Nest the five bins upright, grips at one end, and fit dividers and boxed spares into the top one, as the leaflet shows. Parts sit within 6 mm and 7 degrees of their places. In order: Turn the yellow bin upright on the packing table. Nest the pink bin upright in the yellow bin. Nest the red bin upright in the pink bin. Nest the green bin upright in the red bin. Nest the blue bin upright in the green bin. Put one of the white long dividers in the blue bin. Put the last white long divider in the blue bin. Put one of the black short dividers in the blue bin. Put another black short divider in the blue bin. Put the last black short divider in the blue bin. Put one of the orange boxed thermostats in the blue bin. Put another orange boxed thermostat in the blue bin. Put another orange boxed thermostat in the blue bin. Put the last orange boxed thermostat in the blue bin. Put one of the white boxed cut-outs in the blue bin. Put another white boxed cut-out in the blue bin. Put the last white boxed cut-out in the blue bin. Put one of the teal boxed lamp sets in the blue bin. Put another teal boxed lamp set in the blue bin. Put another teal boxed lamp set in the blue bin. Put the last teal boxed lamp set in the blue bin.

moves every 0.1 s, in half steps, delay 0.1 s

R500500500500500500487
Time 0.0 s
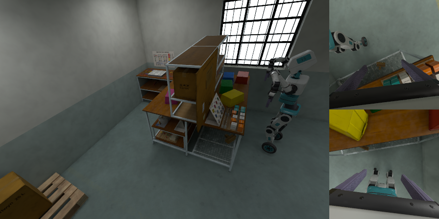C536 R859747735500600500571500570128e926694765 L790763597500600500429500430128e826693662

R508506510500498500500
R519514525500494500500
R536526546502490501500
R552538566502486504500
R565548583502484504500e579530568
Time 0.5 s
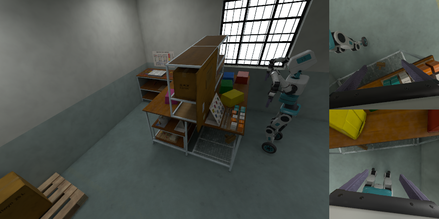C536 R864752742499600501567500574115e931696771 L790763597500600500429500430128e826693662

R573552593502482501500e590536566
R575554597502480501500e596548562
R576556598503478502500e599554553
R576556598503478502500e600558541
R576556598503480502500e600562531
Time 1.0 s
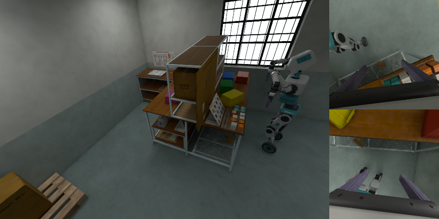C536 R885767768495600502551501586115e956708789 L790763597500600500429500430128e826693662

R571552591503482502500e592560521
R563546581503484502500e580554511
R551536564503486499500e558542503
R536524544503490499500e537528499
R518514524
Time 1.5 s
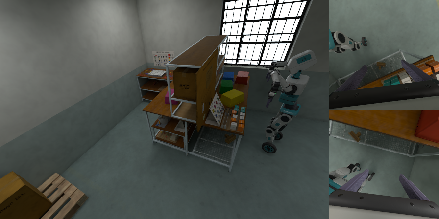C536 R902779790492600502537501593115e981724794 L790763597500600500429500430128e826693662

R506504509
hold
hold
hold
hold
B501500502
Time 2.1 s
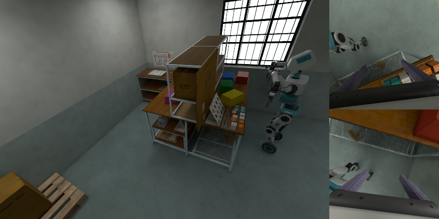C536 R904780792492600503536500593115e983726794 L790763597500600500429500430128e826693662

B508500512
B521501529
R494502501 L497502501 B532501545
B538502554
B538502554
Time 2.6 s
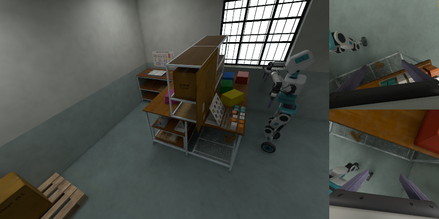C536 R888780795491600503528500596115e967726804 L791763591500600500435500424128e821693660

R501500498500498500500 L502500497 B532501546
B520500530
L503498499 B508500513
R507496500 L502498501 B501501508
B502501517
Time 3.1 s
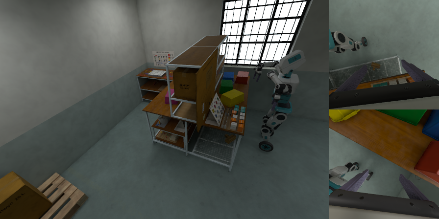C536 R859781798492600501513500599115e936726818 L793763582500600500446500416128e813693654

R498500499 L500500500 B506500532
L498502499 B509500544
R496502499 B511500554
L502500497 B512501562
B514501568
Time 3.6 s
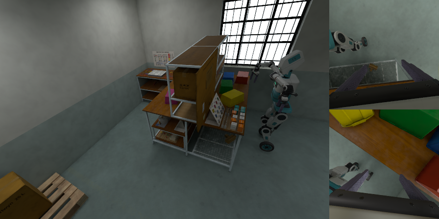C536 R842781792491600500500500600115e916726822 L805763569500600500458500409128e815693643

B515501572
B515501574
B514501573
B513501569
B512501563
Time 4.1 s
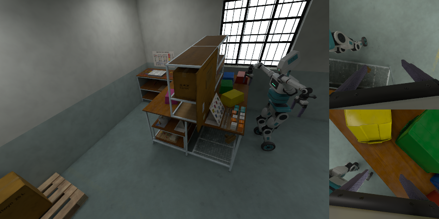C536 R808781772492600498472500596115e870726821 L834763547500600500485500401128e824693622

B511500556
B509500547
B507500536
L500500500 B505500524
R502500501 L499500502 B502500512
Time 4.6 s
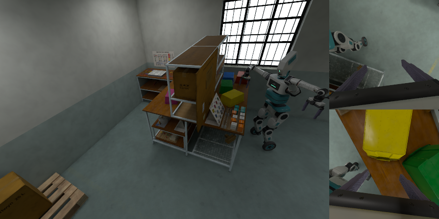C536 R787781752493600496454500589115e839726813 L859763538500600500505500400128e833693608

R502500504500502500500 L496500502
hold
hold
hold
hold
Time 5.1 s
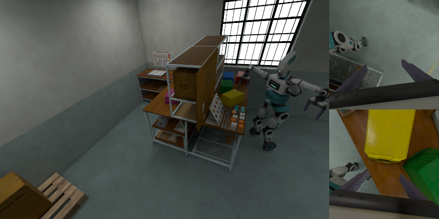C536 R786780751493600496453500588115e836726812 L861763537500600500507500400128e834693607

hold
R501516496
R500534493
R497554493
R493568496
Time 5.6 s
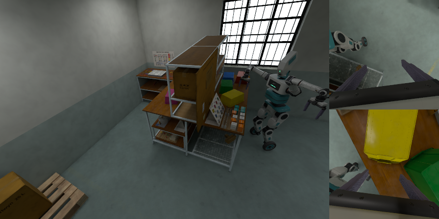C536 R786786749492600496452500588115e835727812 L861763537500600500507500400128e834693607

R492578497
R492580494
R492576494e489518498
R493570496e489514495
R494554498
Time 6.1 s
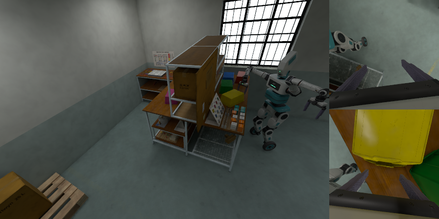C536 R784807748493600496452500588115e832733812 L861763537500600500507500400128e834693607

R496536499
R498516499
hold
R500500500
hold
R500502500
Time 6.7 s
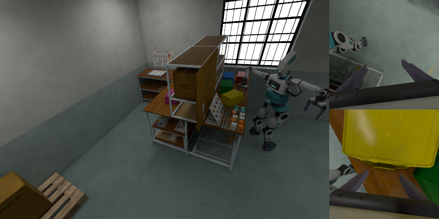C536 R783814748492600496453500588115e831736811 L861763537500600500507500400128e834693607

R495518497
R492534494
R491540496
R491540496499500502500
R495536497
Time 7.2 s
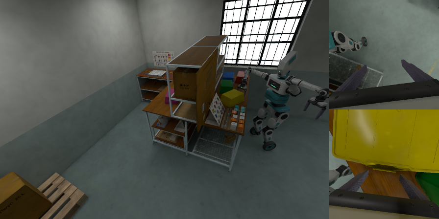C536 R781820747493600496453500588115e829738810 L861763537500600500507500400128e834693607

R498528499
R500516500
hold
hold
R500504500500500500492
hold
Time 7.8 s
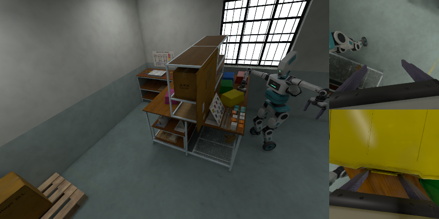C536 R781826747492600496452500588115e828740809 L861763537500600500507500400128e834693607

hold
R502504501500502500492
hold
R503504499501500498492
hold
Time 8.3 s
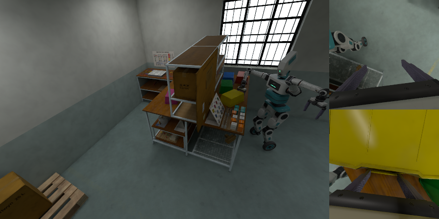C536 R780826747492600496453500588099e828740810 L861763537500600500507500400128e834693607

R500504500500500500492
hold
hold
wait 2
R508486498500502500500
R518464495e509480504
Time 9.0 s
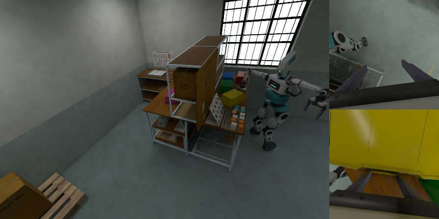C536 R781826747492600496453500588092e827740809 L861763537500600500507500400128e834693607

R526436491500504500500
R533416486499506502500
R544412484499508502500
R551414482499510502500
R556418478499512502500
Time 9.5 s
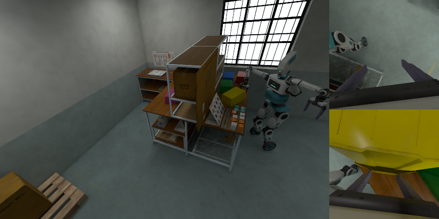C536 R789809744493600497458500591091e831734811 L861763537500600500507500400128e834693607

R562422477500512500500e514464500
R565422476500514500500e514462500
R567424476498514499500e513460495
R567426476498516499500e512456489
R564424473499516497500e508452484
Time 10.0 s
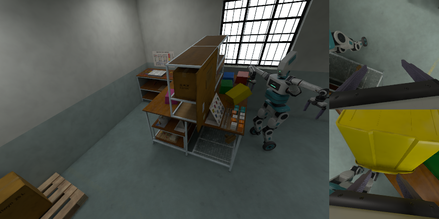C536 R806787738493600498471500596092e835724810 L861763537500600500507500400128e834693607

R558418474499518497500
R547414476499518497500
R521410480501516496500
R490408483501514496500
R456420487501512496500e489464463
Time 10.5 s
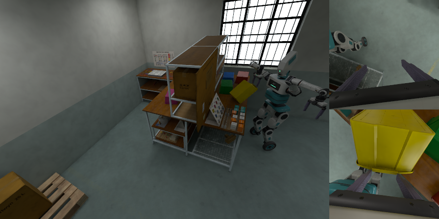C536 R820764732495600499489500599092e837710805 L861763537500600500507500400128e834693607

R429436491501506496500e481474463
R415452493501502496500e471486461
R407464495499500497500e466492458
R402474494499500497500e463494455
R401482493499500497500e469486450
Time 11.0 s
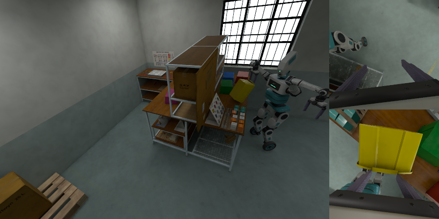C536 R801747729501600500494500600092e830704793 L861763537500600500507500400128e834693607

R401490493499500497500e475484447
R404498495e472492445
R414506495500502500500e474494446
R421512495499502497500e474498446
R423516496499502497500e469508443
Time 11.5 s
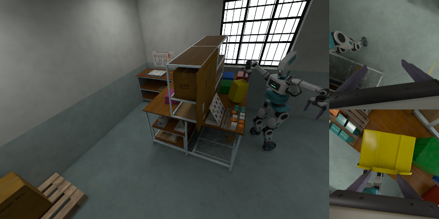C536 R776741728505600500494500600092e822700777 L861763537500600500507500400128e834693607

R426518496499502497500
R439518497499502497500
R455518499
R476516500
R492514502501500498500
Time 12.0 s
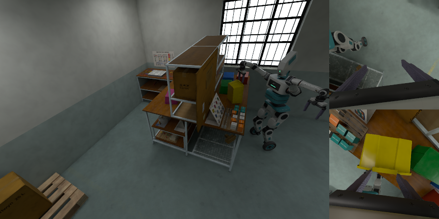C536 R759741727508600500494500600092e814703761 L861763537500600500507500400128e834693607

hold
hold
R499500502500500500500
hold
R500500500
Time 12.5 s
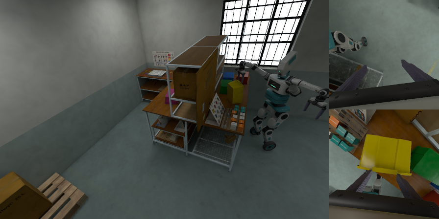C536 R758742727508600500494500600092e813704759 L861763537500600500507500400128e834694607

hold
hold
hold
R498500499500500500514
hold
R500500500
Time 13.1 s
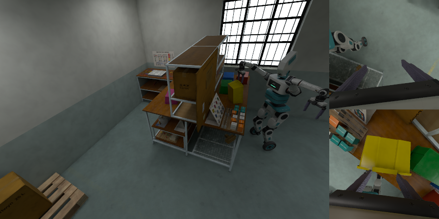C536 R758742727508600500494500600092e813704759 L861763537500600500507500400128e834693607

hold
hold
hold
R503500499
R518498502
R535494502501500503492
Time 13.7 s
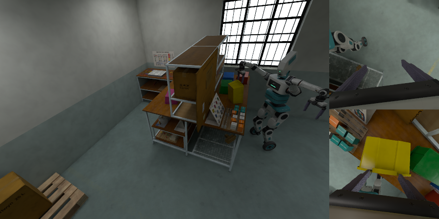C536 R758742727508600500494500600106e813704759 L861763537500600500507500400128e834693607

R545490494500502514500
R547490484499504526500
R542498473500504539500e555470569
R535506466499504548500e558472561
R529520461500504553492
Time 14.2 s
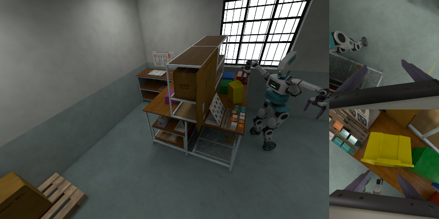C536 R769740723488599501497498600098e824698776 L861763537500600500507500400128e834693607

R523536455501504556500
R514556451500502550492
R503578453499502540500
R496592456499502533492e486490464
R492594458500502529500e475492444
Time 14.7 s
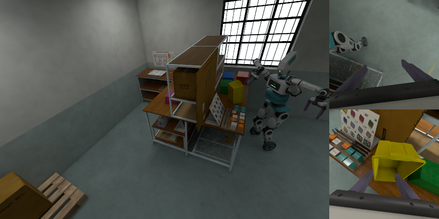C536 R774753711442581503502497600082e832693782 L861763537500600500507500400128e834693607

R493590461499502526492e465500430
R493584464499502523500e461508423
R496568471498500521492e464512428
R497548479500500514500
R498528489500500507492
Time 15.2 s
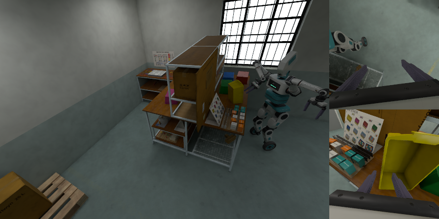C536 R772776701424564504504498600058e823694762 L861763537500600500507500400128e834694607

hold
R500500500
hold
hold
R484510502499500502490
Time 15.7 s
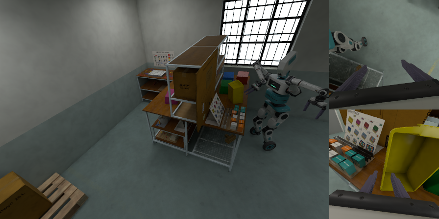C536 R772780699422562504504498600050e820695758 L861763537500600500507500400128e834694607

R469520503
R463524501
R463524501
R468524500e486516495
R473520501e490512493
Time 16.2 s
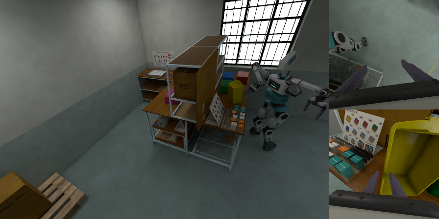C536 R764785700421561504504498600040e817699758 L861763537500600500507500400128e834694607

R486512500
hold
R500500500
R500500500501500503460
hold
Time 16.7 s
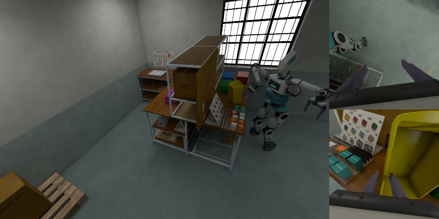C536 R760788700421561504504499600040e815701757 L861763537500600500507500400128e834694607

hold
hold
hold
hold
hold
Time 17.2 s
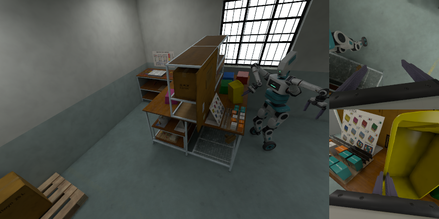C536 R760788700420560504504498600009e815701757 L861763537500600500507500400128e834694607

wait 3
R502482501502498494500
R503464502503498485500
R508448503506496477500
R519440501511492469500
R529446503518482466500
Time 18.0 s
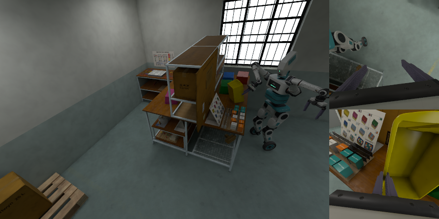C536 R761782700429571504502497600009e819698763 L861763537500600500507500400128e834694607

R534460506522472467500
R537476510525464471500
R535486512526458476500
R533492515528456480500e502500508
R531494519527456482500e502498504
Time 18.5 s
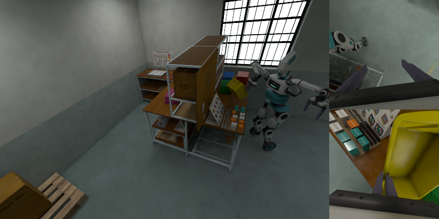C536 R771772702455589503470482594009e822698771 L861763537500600500507500400128e834694607

R527494521527456485500
R522496525528456487500
R514496529527454492500
R509496530526452494500
R502496533524452497500e505504518
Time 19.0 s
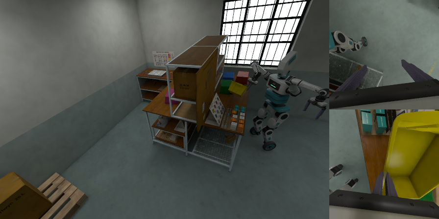C536 R778772709467594510430469564009e821699774 L861763537500600500507500400128e834693607

R496498534522450500500e509504523
R494498537522450503500e511506527
R493498536524452504500e508508527
R491500535522452503500e509510530
R488502533522452503500e510512536
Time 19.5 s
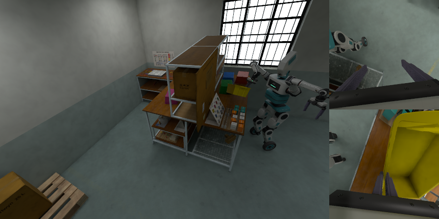C536 R777772718463592514409462515009e823701781 L861763537500600500507500400128e834694607

R483506532521452505500e511514534
R477508530518452505500e512518539
R472512527516450508500e512524542
R466516525515450510500e511528544
R460518524513450509500e511534544
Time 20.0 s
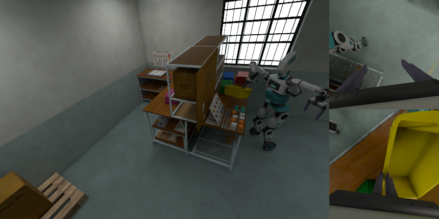C536 R771774727455588510416461463009e826707791 L861763537500600500507500400128e834693607

R457522521512450511500e514538543
R453526519511452512500e515540542
R456524516508456510500e514536536
R466516511504468508500
R478510507503480507500
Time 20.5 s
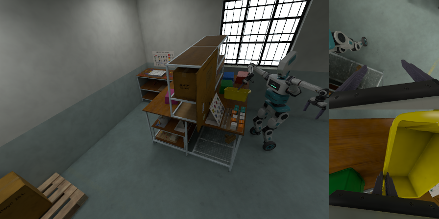C536 R759782733446584496447463424009e829717802 L861763537500600500507500400128e834694607

R489504502501490506500
hold
hold
R503496499496498499500
hold
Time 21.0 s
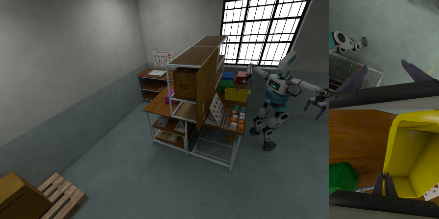C536 R756783734444583493456464418009e829719804 L861763537500600500507500400128e834693607

R500498500496500502500
hold
hold
R502492501507500497500
R503492502517500492500
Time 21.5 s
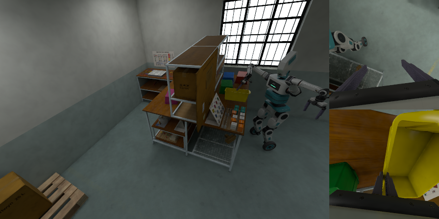C536 R756783734445583492457463418009e830720805 L861763537500600500507500400128e834693607

R503506499526500491500
R504524501528500490500
R503540502516500494500
R502546501
R502540501e492512494
